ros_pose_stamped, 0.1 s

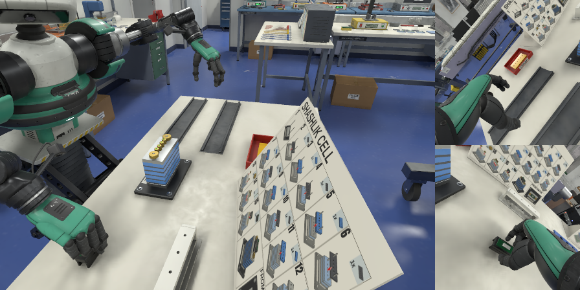R 409 -297 31, 0 0 -100, 99 13 0, 21, tips 15 22 125, 15 72 126, 7 43 74, -10 40 66, -21 39 60. L 415 321 182, 0 0 -100, -98 21 0, 77, tips 15 -1 124, 24 -93 125, 7 -93 126, -10 -40 66, -22 -39 59. Base. Camera 777 -516 496, -30 78 -54, 93 36 0
right_pose: {position: {x: 0.4091, y: -0.2970, z: 0.0311}, orientation: {x: 0.659, y: 0.752, z: -0.001, w: 0.000}}
right_gripper: {position: 0.0207}
right_thumb: {thumb_x: 0.0149, thumb_y: 0.0217, thumb_z: 0.1247}
right_index: {index_x: 0.0151, index_y: 0.0717, index_z: 0.1256}
right_middle: {middle_x: 0.0066, middle_y: 0.0432, middle_z: 0.0737}
right_ring: {ring_x: -0.0098, ring_y: 0.0401, ring_z: 0.0659}
right_little: {little_x: -0.0215, little_y: 0.0387, little_z: 0.0599}
left_pose: {position: {x: 0.4146, y: 0.3214, z: 0.1824}, orientation: {x: 0.628, y: -0.778, z: 0.001, w: 0.003}}
left_gripper: {position: 0.0767}
left_thumb: {thumb_x: 0.0149, thumb_y: -0.0009, thumb_z: 0.1244}
left_index: {index_x: 0.0241, index_y: -0.0925, index_z: 0.1253}
left_middle: {middle_x: 0.0067, middle_y: -0.0926, middle_z: 0.1256}
left_ring: {ring_x: -0.0098, ring_y: -0.0405, ring_z: 0.0656}
left_little: {little_x: -0.0216, little_y: -0.0388, little_z: 0.0594}
base: {forward: 0.0000, left: 0.0000, turn_left: 0.000}

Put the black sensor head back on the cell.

right_pose: {position: {x: 0.4082, y: -0.2968, z: 0.0288}, orientation: {x: 0.659, y: 0.752, z: 0.000, w: 0.000}}
right_gripper: {position: 0.0134}
right_thumb: {thumb_x: 0.0149, thumb_y: 0.0267, thumb_z: 0.1247}
right_index: {index_x: 0.0152, index_y: 0.0657, index_z: 0.1256}
right_middle: {middle_x: 0.0066, middle_y: 0.0432, middle_z: 0.0738}
right_ring: {ring_x: -0.0099, ring_y: 0.0400, ring_z: 0.0658}
right_little: {little_x: -0.0212, little_y: 0.0386, little_z: 0.0599}
left_pose: {position: {x: 0.4146, y: 0.3216, z: 0.1824}, orientation: {x: 0.628, y: -0.778, z: 0.001, w: 0.003}}
left_gripper: {position: 0.0770}
left_thumb: {thumb_x: 0.0150, thumb_y: -0.0003, thumb_z: 0.1244}
left_index: {index_x: 0.0241, index_y: -0.0927, index_z: 0.1253}
left_middle: {middle_x: 0.0067, middle_y: -0.0928, middle_z: 0.1256}
left_ring: {ring_x: -0.0099, ring_y: -0.0408, ring_z: 0.0649}
left_little: {little_x: -0.0214, little_y: -0.0388, little_z: 0.0594}
base: {forward: 0.0001, left: 0.0000, turn_left: 0.000}
